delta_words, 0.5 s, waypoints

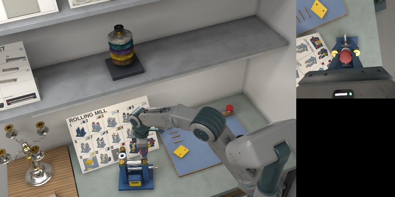R -99 1214 955, 0 100 0, 6 0 -100, 38. Base. Camera 1417, -4 68 73, 100 6 0

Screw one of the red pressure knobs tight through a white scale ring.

R down 2 ccw 47 open 15 B500500500
